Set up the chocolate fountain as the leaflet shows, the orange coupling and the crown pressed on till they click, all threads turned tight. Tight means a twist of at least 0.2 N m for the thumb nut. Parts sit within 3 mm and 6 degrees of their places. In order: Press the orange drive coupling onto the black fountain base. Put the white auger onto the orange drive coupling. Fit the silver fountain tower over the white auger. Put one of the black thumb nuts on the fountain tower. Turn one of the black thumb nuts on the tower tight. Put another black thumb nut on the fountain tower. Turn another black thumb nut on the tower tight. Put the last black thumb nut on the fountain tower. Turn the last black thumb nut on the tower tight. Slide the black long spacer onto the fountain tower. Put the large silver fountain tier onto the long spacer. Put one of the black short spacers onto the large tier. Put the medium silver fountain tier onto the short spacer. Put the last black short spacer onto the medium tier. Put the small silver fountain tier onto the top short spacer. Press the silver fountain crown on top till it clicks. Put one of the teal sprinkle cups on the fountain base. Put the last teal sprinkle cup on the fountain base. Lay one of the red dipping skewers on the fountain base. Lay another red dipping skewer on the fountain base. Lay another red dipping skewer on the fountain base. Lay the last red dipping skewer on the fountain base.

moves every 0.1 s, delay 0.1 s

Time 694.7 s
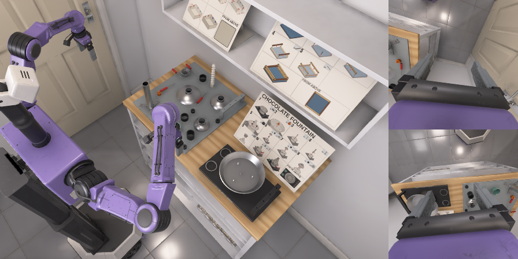C558 R476755389500600500426500567094e468730311 L358772538500600500426500567094e338690461

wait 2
L501502499499499500500
L503504497498498499500e497500503
L506508494497497499500e494501505
L509511492496495498500e490501507
L512514489495494497500e488502509
L516515487494492496500e485502511
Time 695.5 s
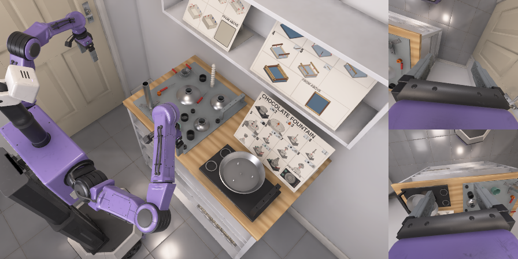C558 R476755389500600500426500567094e468730311 L359774536501600497424503565094e336690462

L520516483493491496500e482503514
L524516481492490495500e479504516
L528515478492489495500e476506517
L532513475491488494500e474508519
L536510473491487493500e471511521
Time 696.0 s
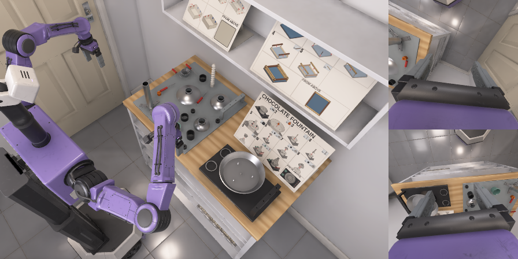C558 R476755389500600500426500567094e468730311 L369782528509599487416515552094e327692469

L539507472490486492500e469514523
L541504472489485490500e466519526
L542500473489484489500e465524528
L542497475489483487500e463530529
L540494480489482486500e462535529
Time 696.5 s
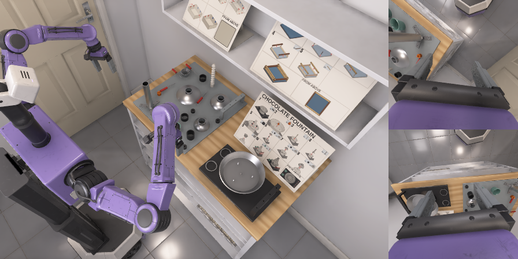C558 R476755389500600500426500567094e468730311 L384784518523595477410530533094e316698477

L537491486488481484500e461542529
L533486494488480482500e459547527
L529480502489480478500e457552523
L524472510492482472500e453555517
L519462513498488464500e451557510
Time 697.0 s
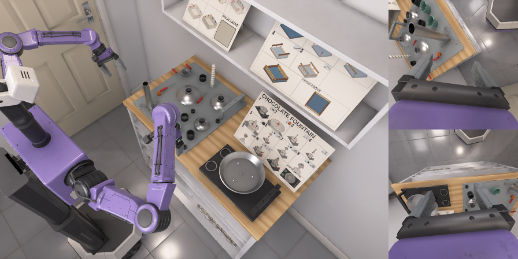C558 R476755389500600500426500567094e468730311 L400780513550582472415553502094e301715489

L515454513508496457500e453554503
L511451509516501455500
L509451506520502457500
L507452505518499461500
L504451510511493463500
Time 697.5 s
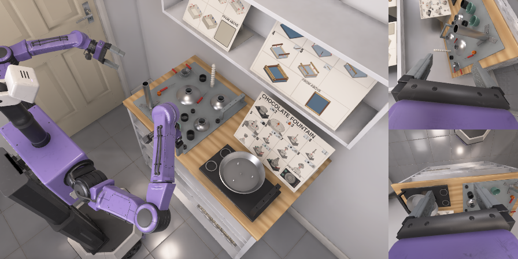C558 R476755389500600500426500567094e468730311 L407760517591539484462592507094e280738490

L499453519501485466500
L492459530489479470500e484518492
L487471538479476477500
L483485543473476483500
L481500545469477488500
